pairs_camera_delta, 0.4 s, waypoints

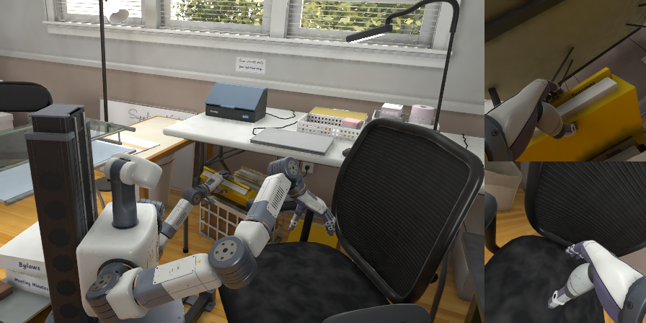R 213 208 1176, -6 93 35, 100 5 3, 96, tips 15 -12 123, 21 106 124, 4 106 125, -13 107 122, -28 104 102. L -71 117 1908, 57 22 80, -41 91 5, 57, tips 16 -10 124, 20 -82 126, 4 -81 125, -12 -81 122, -27 -90 109. Base. Camera 1221, 5 -93 -35

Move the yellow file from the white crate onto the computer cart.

R: position x=+0 y=+0 z=+0 | L: position x=-5 y=-9 z=-15 rotation rx=+1.5 ry=-1.5 rz=+1.1 grip=-15 thumb thumb_x=+2 thumb_y=-25 thumb_z=-3 index index_x=+1 index_y=+9 index_z=-1 middle middle_x=+0 middle_y=+5 middle_z=-1 ring ring_x=-1 ring_y=+3 ring_z=-1 little little_x=+0 little_y=+0 little_z=+0 | base forward=+0 left=+0 turn_left=+0.0
